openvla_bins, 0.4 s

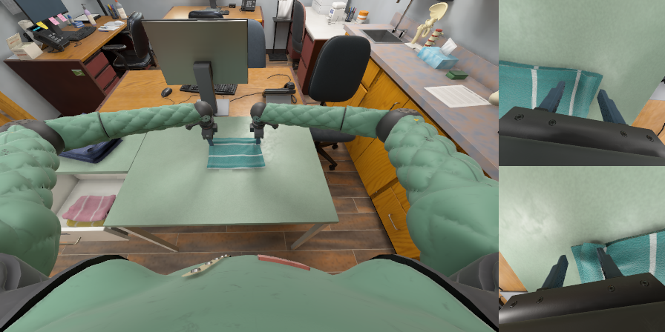R 47 -162 949, 0 40 92, 2 92 -40, 55. L -204 -151 908, -1 40 92, -2 -92 40, 62. Base. Head 0 54. Camera 1514, 0 -57 -82

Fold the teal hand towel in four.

129 119 135 128 128 128 128 128 126 114 128 128 128 152 128 128 128 128 128
